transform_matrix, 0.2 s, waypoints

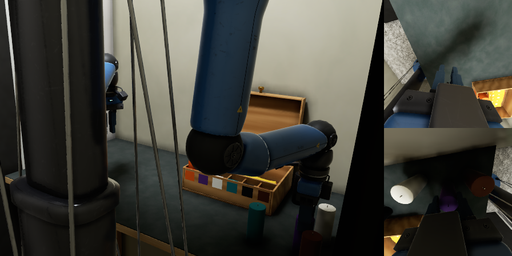R 326 -321 95, 0 0 -100, -100 -2 0, 43. L 354 366 203, 0 0 -100, 92 -39 0, 18. Base. Camera -446 -421 527, 84 47 -27, 50 -86 4
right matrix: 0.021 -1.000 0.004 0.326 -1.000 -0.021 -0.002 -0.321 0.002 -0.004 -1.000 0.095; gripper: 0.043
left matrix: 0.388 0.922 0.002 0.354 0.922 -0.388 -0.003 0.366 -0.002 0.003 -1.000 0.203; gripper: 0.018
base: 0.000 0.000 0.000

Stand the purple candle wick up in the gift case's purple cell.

right matrix: 0.021 -1.000 0.004 0.326 -1.000 -0.021 -0.001 -0.321 0.002 -0.004 -1.000 0.111; gripper: 0.035
